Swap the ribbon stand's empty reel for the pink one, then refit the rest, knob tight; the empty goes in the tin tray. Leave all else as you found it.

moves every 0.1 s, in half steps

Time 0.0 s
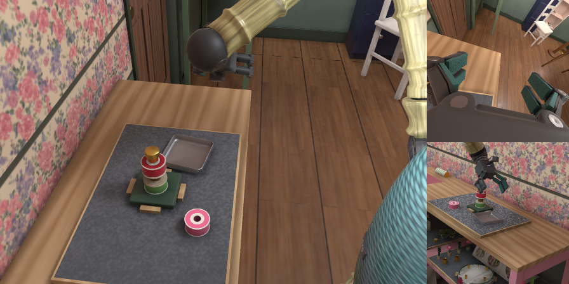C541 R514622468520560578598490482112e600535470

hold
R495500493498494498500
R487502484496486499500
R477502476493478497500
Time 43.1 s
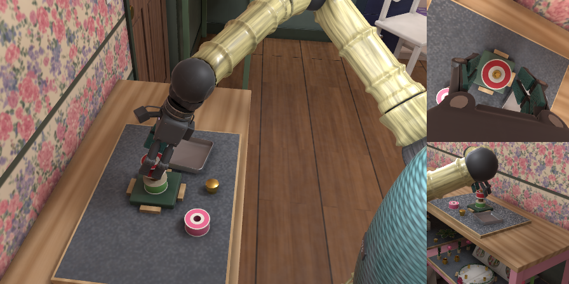C541 R472649406459591498496500600077e570581501

hold
hold
R500500500500500500474
hold
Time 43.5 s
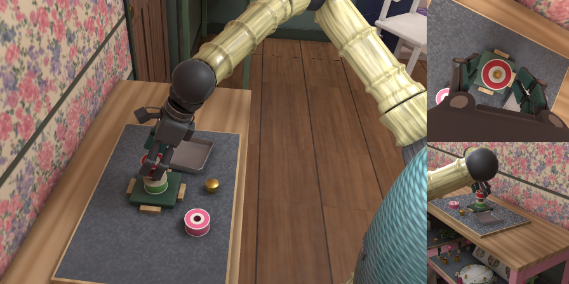C541 R472649406459591498496500600070e570581502

hold
hold
hold
hold
R500480498
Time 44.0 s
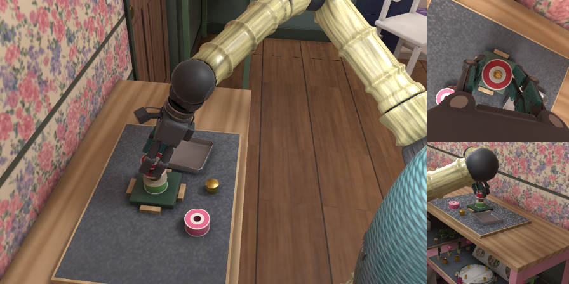C541 R472649406459591498496500600056e570581502

R500460498
R500442500e513482496
R501438494e509482492
R499466462500494500500e486484476
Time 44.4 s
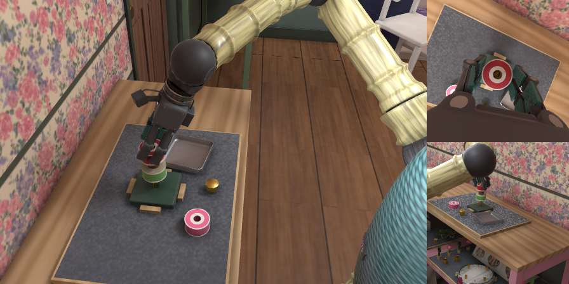C541 R472637405459591498496500600056e572577501

R497504423500490500500e461488460
R494534406500488500500e447498452
R496548409500486500500e445504453
R499556415500486500500e445510455
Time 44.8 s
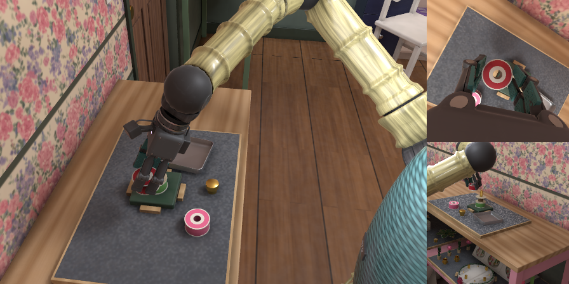C541 R471645386459591495486500599056e562576491

R498560417498486502500e446516457
R497570425498486500500e448522460
R498576441500486500500e454526468
R500570467e467528484
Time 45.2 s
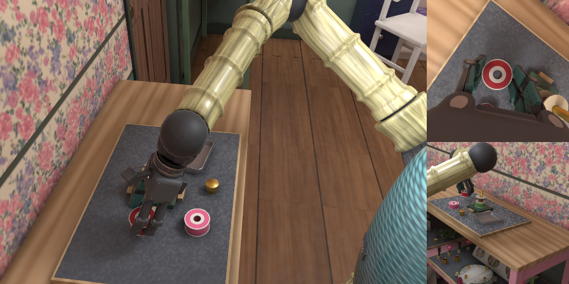C541 R470660372460591491477499597056e550580481

R500558490e479524498
R502542500
R502528502
R502514500
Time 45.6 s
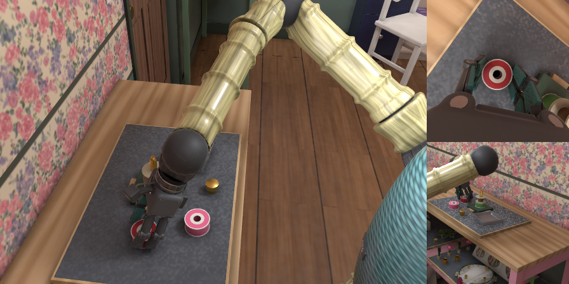C541 R470668371460591491477500597056e547584481

hold
R500500500
hold
R500500500500500500518
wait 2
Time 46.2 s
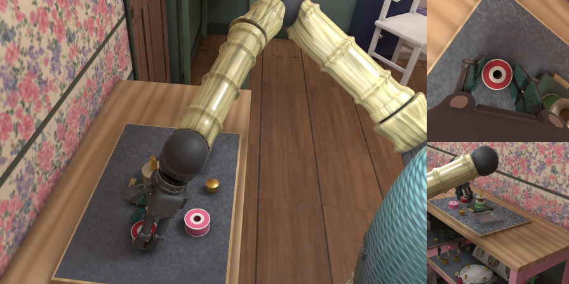C541 R470669371460591491477500597068e547584481

hold
hold
hold
R500482498
R500464498
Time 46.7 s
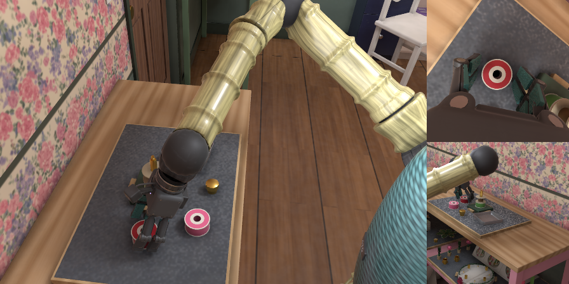C541 R470667371460591491477500597074e547583481

R500456500e513488504
R501454504500500500504e514490508
R499438518500504500500e524480512
R500416533500508500500e538468520
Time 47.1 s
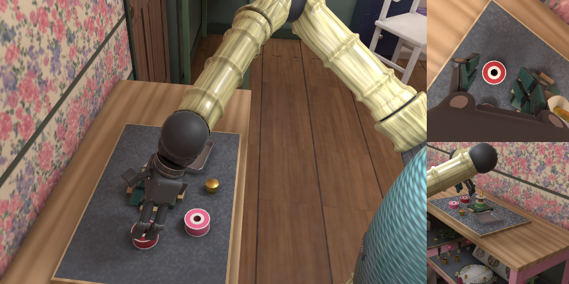C541 R470656373460591491478500598078e551580482

R503412552500510500500e548472530
R502422569500512500500e554478539
R502434579500512500500e554488543
R503446585500510500500e553494548
